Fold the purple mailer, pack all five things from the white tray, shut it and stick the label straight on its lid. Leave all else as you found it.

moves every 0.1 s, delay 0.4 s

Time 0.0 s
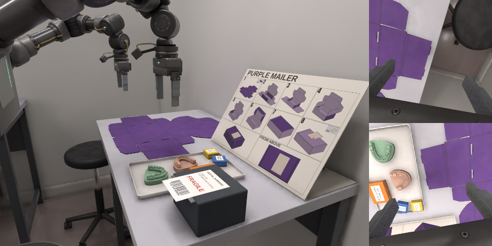C517 R486538427500600500455500589110e458465373 L423546538500600500455500589110e365470555

hold
R500497500 L500497500
R500491500e500492500 L500491500e500492500
R500483500e500483500 L500483500e500483500
R499475500e500475500 L500475500e500475500
R499470499e499472500 L499470500e499472499
R499470500e499473501 L499470500e499473499
R500474500e499476500 L500474500e500476500
R500477500e500477500 L500477500e500477500
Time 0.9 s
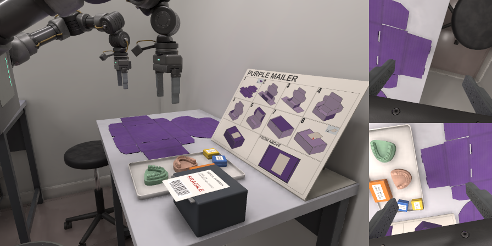C517 R486535427500600500455500589110e458462373 L423542538500600500455500589110e365467555

R501478500e500477500 L500478500e500477500
R500477500e500477500 L500477499e500476500
R500479500e501478500 L500479499e501479501
R500485500e502482499 L500485500e501483502
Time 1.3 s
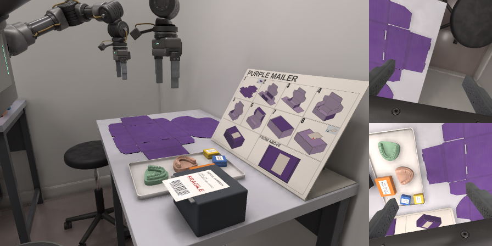C517 R486524427500600500455500589110e458452373 L423531538500600500455500589110e365457554

R500494500
hold
L500501500
hold
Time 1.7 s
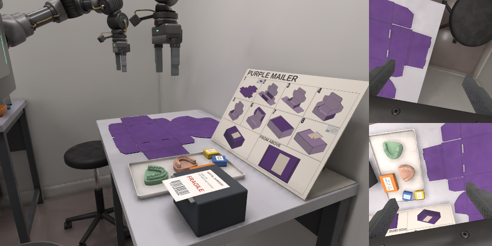C517 R486516427500600500455500589110e458443373 L423523538500600500455500589110e365448554

hold
R499499500500486500500e494489501 L500499499500519500500e497485493
R500499500500471500500e488481503 L500500500500539500500e495471485
R500499500500461500500 L500499500500552500500e494468483
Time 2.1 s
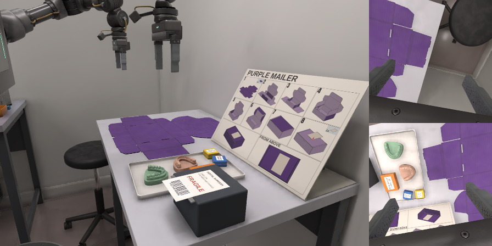C517 R486514427500600500455500589110e458441373 L423522538500600500455500589110e366446555

R500499497500461500500 L498499500500553500500
R504500486500468500500 L499499500500553500500
R509501473499475500500e497493482 L500500500500553500500
R509502464498479500500e496494475 L501500500500553500500
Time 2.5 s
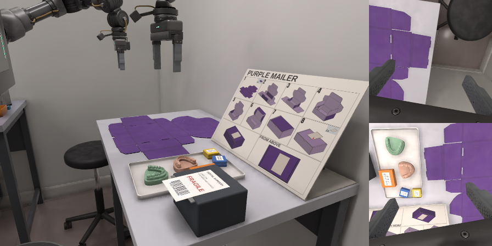C517 R486514427500600500441500580110e456437373 L424522538500600500476500597110e365442552

R505503460498480500500e496494473 L500499499500553500500
R499504460498481500500 L499499499500553500500e500500500
R495504462498481500500 L500498500500553499500
R492505463498481500500e497502465 L500500501500553500500
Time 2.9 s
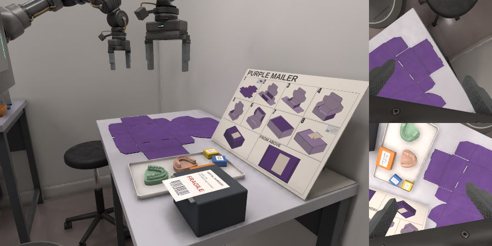C517 R487514423500600499412500547110e454434371 L423522538500600500544500590110e364436549

R490505464498480500500 L501501501500551500460e501502500
R488506463498481500500 L507500498500540500460
R486506463498481500500 L514501497500529500460
R485507465498481500500 L518502498500521500460
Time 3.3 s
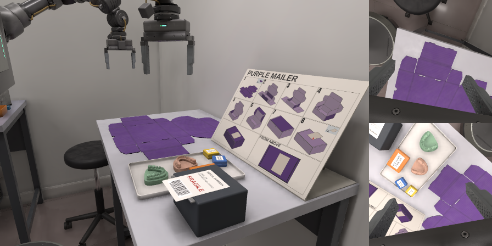C517 R488516408501600497403501523110e453432359 L423521538500600500591500541110e364435548

R484507466498480501500 L519504497500519500460
R482507467498480501500 L519505496500519499467
R481507467498480500500 L517507496500520499500e516507492
R480507467498481500500 L516509495500520500500e516511494
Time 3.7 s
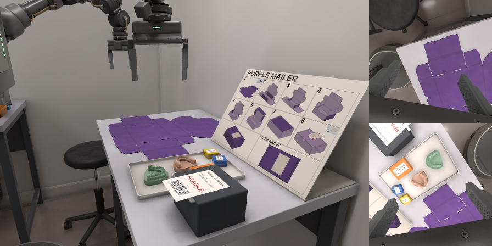C517 R483518394502600495400502497110e451433346 L426522538500600500599500486087e366435547

R481506470498482500500 L515510494500520500500e516512494
R487504480499488501500 L514512494500519500500
L513513494500519499500
L511514494500520499500e512512497
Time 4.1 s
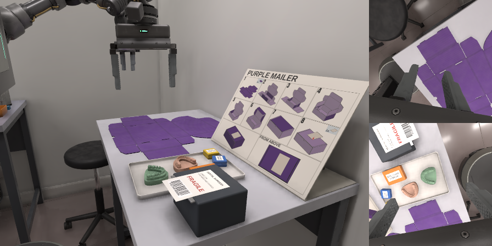C517 R477521381503600493404501471110e447435333 L433524536500600500592500461039e372437543

R500500501 L509516494500520500500e511513498
L508516493500520500500e511512497
L507516492501519500500e510512498
L506516492500519499500e508514501
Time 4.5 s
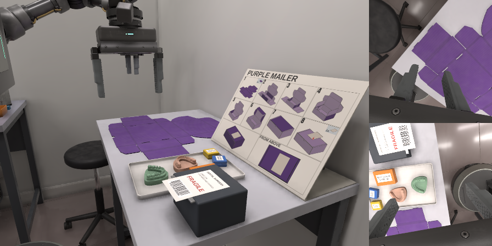C517 R472523372504600493411500455110e444438324 L438528534500600500579500438039e378441540

L505516493500518500500e507512500
L503511496500513500500
hold
hold
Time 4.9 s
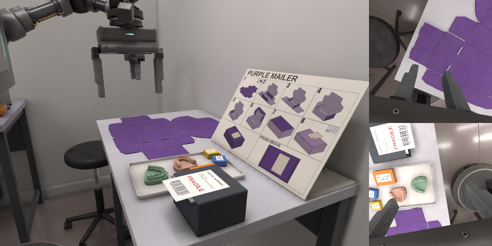C517 R472523373504600492411500455110e444437324 L442534531500600500560500420039e382445539

hold
hold
L500500500
B500500499
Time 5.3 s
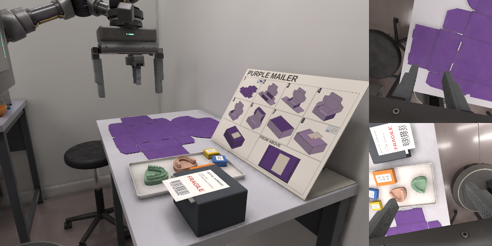C517 R472523373504600492411500455110e444437324 L443538529500600500545500411039e384448539

B500500492
B500500481
B500500476
B501500484
B508500495
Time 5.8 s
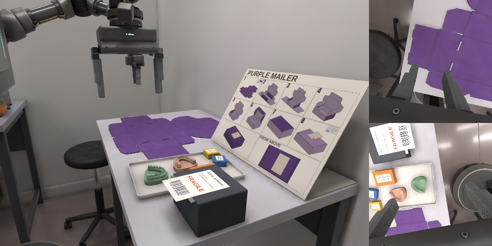C517 R472523373504600492411500455110e444437324 L443538529500600500545500411039e384448539

B522500501
B538500501
B550500501
B555500501
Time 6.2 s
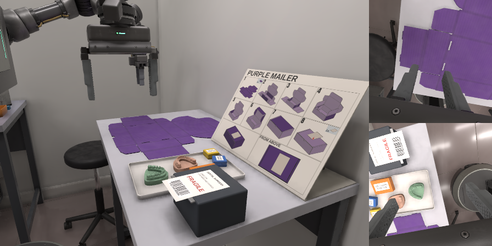C517 R469523365503600493408500460110e439437319 L449538523500600500540500408039e390448536

B553500501
B543500500
B528500500
hold
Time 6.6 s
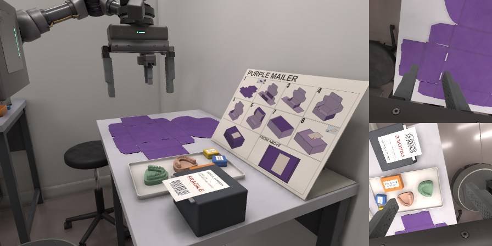C517 R481522371504600492409500460110e451437324 L460538529500600500541500409039e402448541

R495498498500500499500
hold
hold
hold
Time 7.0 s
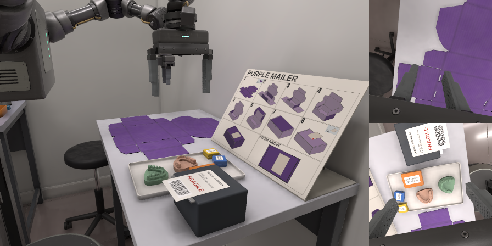C517 R499523379503600492409499459110e468437332 L478539537499600500541500409039e419448549

R502508521504503500500 L505509503499500500526
R501514540508507500500 L506514505
R500519554511509501500 L507519506
R501520558511509501500e524519522 L508521506
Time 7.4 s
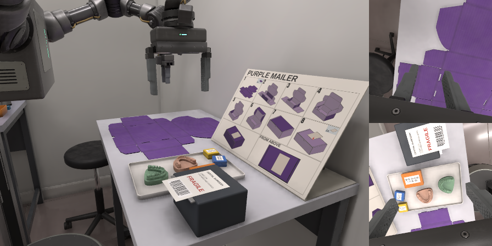C517 R498522378504600492409500459110e468437332 L477538536500600500541500409039e419448549

R501522559511509501500e525522523 L509522505499500499500
R501522559512509500500e525527523 L510522504e507523503
R501523560512510500500e524526525 L510521504499499499500
R500523560512509500500e521523528 L509522504
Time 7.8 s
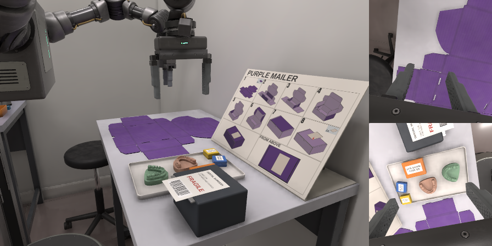C517 R498527390503600500406503466110e473439337 L479542538500600499541499409059e421452549

R500524561512509500500 L510521503499500500500
R500524561512509500500 L510522502
R501524560512510500500 L511521501499500499500
R501525559512510500500 L511521501499500499500
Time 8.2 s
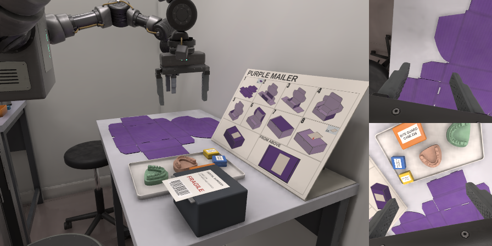C517 R499535412503599513403506478110e482448346 L483551539501600498541498409065e424460549

R500525558512509500500e513525534 L511520500
R500526557512509500500 L511519499499500499500
R500526555512509500500 L511519498e508523493
R500526553512509500500 L510518498499499499500
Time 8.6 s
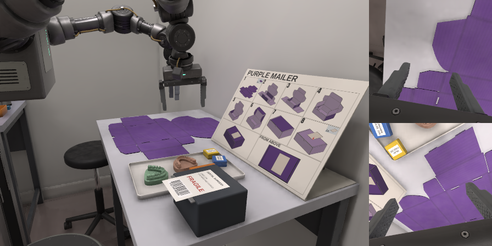C517 R499545435505596527401508491110e489457359 L486559540501600497541497409065e427467547

R500525550512509500500 L510517497
R500526547512510500500 L510515498499500499500
R499525543512510500500e503534525 L509514497
R499526541512510500500e501534523 L508512496499500499500
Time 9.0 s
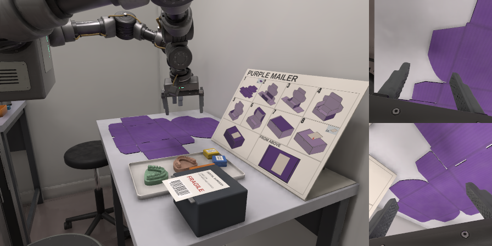C517 R499555456509591540400508504110e494467372 L491566540502600496541495409065e431474544

R499524537512509500500 L507511497
R499526534511509500500 L507510497499500500500
R500522529511509500500 L505506498499500500500
R499521524511509500500
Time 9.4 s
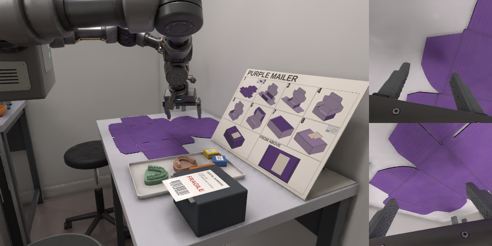C517 R499565475514585551402505518110e496480382 L495573539502600494541494409065e433481539

R499517515508506499500
R499513507504503499500
R501508502
R500508499
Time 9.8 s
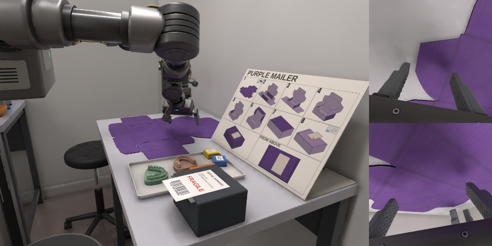C517 R499574488520577561404501529110e495493389 L497576538502600493541493409065e436485535

R500506499
R500507499e500502502
R500508499
R500510499
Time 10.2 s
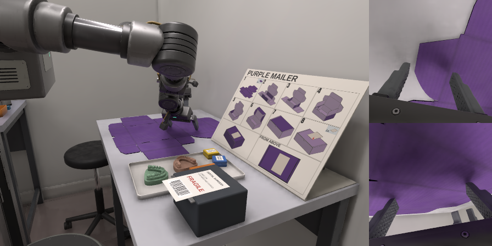C517 R499579492524572565406500535110e494501390 L497576538503600493541492409065e436485535

hold
R500511499
hold
hold
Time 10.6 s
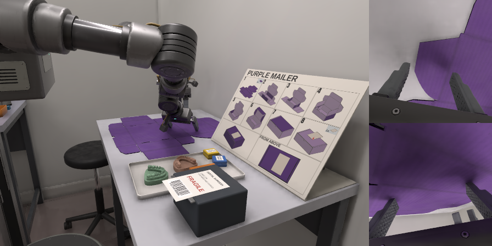C517 R499580492524571566406500535110e494501390 L497576538503600493541493409065e435485535

hold
hold
L502502501
L503503502
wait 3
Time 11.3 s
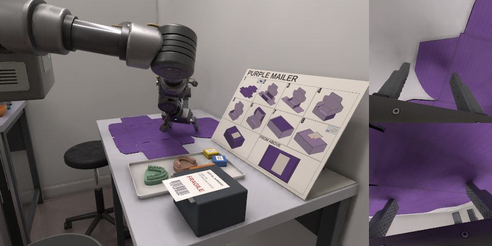C517 R499580492525571566406500535110e494502390 L497576538503600493541493409065e435485535

R500512499 L500508499
R500513499 L500515498
L500517498
L502512499
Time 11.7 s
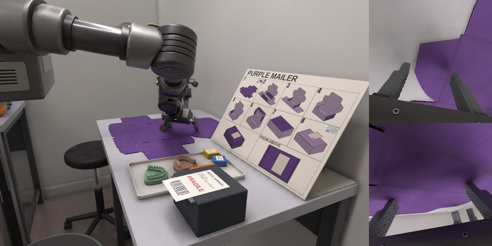C517 R499580492525571566406500535110e494502390 L497577538503600493541493409065e436486534

L503507498
L504505496
L505503493
L506503491
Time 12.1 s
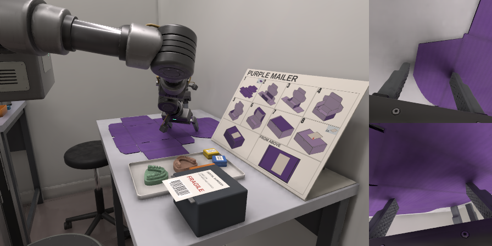C517 R499580492525571566406500535110e494502390 L497581537503600493541493409065e436489534

L506505492
L505507493
L505505493
L505503493
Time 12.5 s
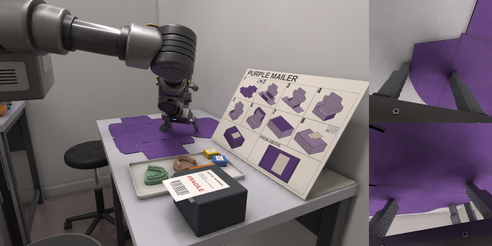C517 R499580492525571566406500535110e494502390 L497582536503600494542493409066e437490532

L505501493
L505499493
L504498493496500499500
L504496493496500498500
